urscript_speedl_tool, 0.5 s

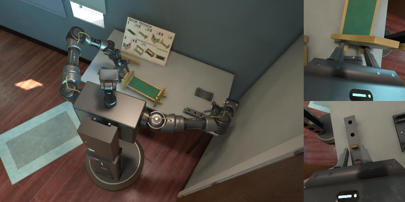R 557 1495 695, -54 81 23, 38 -1 93, 36. L -51 1485 1003, 42 88 -24, -49 0 -87, 60. Base. Camera 1569, 9 88 46, 99 -10 0

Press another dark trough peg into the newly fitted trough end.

speedl(in_tool([-0.012, 0.000, 0.028, 0.01, -0.01, 0.00]), a=5) # right
rq_move(255) # right
speedl(in_tool([-0.010, 0.001, 0.024, 0.00, 0.00, 0.00]), a=5) # left
rq_move(115) # left
set_base([0.000, 0.000, 0.000])
